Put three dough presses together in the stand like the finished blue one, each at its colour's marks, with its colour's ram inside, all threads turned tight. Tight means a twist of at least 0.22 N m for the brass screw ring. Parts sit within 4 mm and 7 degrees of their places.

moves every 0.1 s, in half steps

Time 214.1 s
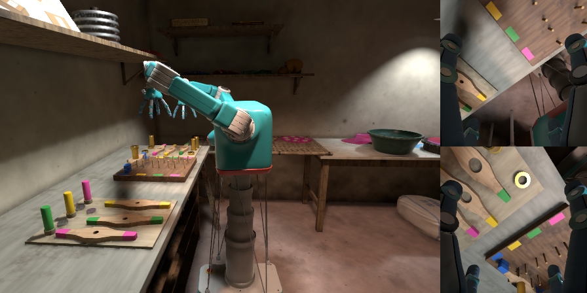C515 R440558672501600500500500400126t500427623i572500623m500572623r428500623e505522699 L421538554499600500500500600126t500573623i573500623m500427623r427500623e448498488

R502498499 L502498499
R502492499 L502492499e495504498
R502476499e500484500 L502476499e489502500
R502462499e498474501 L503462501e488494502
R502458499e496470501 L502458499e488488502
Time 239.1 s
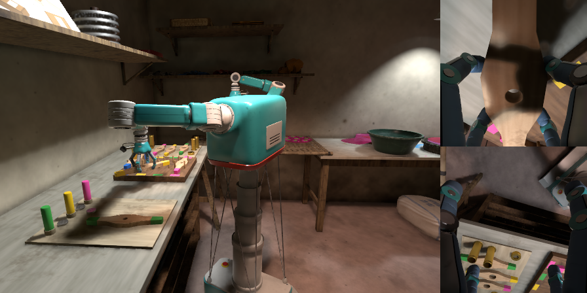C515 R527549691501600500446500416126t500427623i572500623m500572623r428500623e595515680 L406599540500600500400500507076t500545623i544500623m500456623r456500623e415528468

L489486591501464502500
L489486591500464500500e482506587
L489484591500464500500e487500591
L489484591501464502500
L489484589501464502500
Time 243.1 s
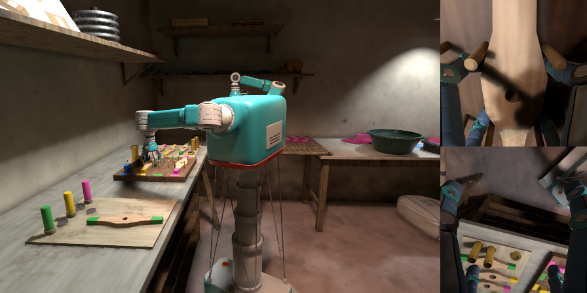C515 R527549691501600500446500416126t500427623i572500623m500572623r428500623e595515680 L399613596498600501423499436078t500546623i545500623m500455623r455500623e418543527

Lt500502500i502500500m500498500r498500500
Lt500503500i503500500m500497500r497500500
L502500499t500504500i503500500m500497500r497500500
Li503500500m500497500r497500500
Lt500501500i504500500
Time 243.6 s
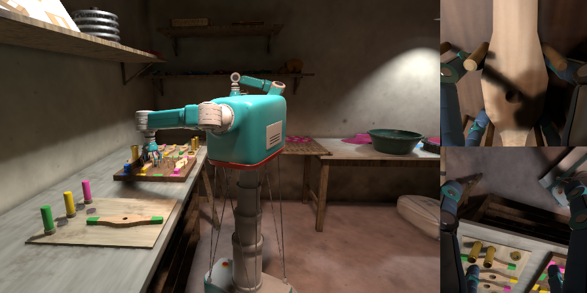C515 R527549691501600500446500416126t500427623i572500623m500572623r428500623e595515680 L399613596498600500423499436086t500551623i548500623m500451623r451500623e418543527

hold
hold
L500494500i503500500
L499472498i503500501
L499444496502500499500m500499500
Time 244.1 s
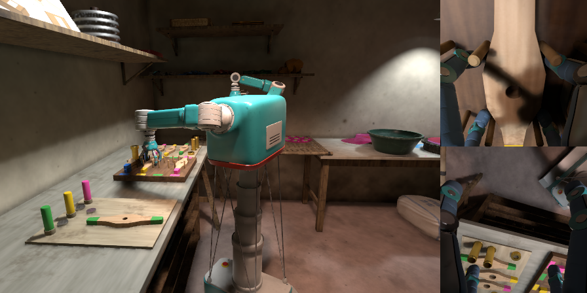C515 R527549692501600500446500416126t500427623i572500623m500572623r428500623e595515680 L399609596498600501423499436087t500551623i552500623m500451623r450500623e418542527

L496420489501500497500i499500500
L493406475t500495500i496500500m500505500r505500500
L485410452497500499500t500488501i488500500m500513501r513500501
L477428429i488500500r513500500
L472456412t500489500i488500500m500511500r512500500
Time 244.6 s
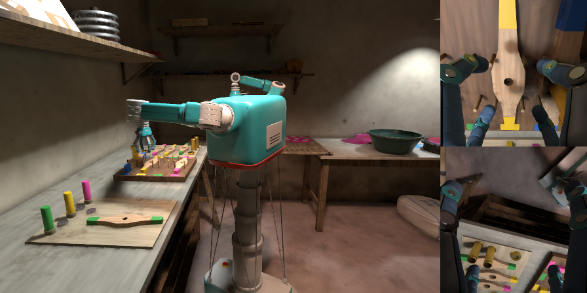C515 R527549692501600500446500416126t500427623i572500623m500572623r428500623e595515680 L395588583500600500423500436065t500540624i541500623m500461624r461500623e413529515

L470476402t500495500i495500500m500505500r505500500
L469492399t500495500i495500500m500504500r504500500
L468500397t500498499m500503499r503500499
L468502397t500493498i491500498m500509498r509500498
L466502397t500499500i497500500m500501500r501500500
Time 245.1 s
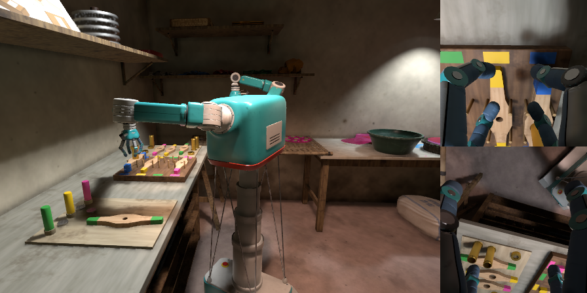C515 R527549691501600500446500416126t500427623i572500623m500572623r428500623e595515680 L386587555500600500423500436049t500531622i533500623m500469622r469500622e410527489

L466502397
L469502399
L469502399i501500500
L469502399t500501500m500499500
L469502399r499500500
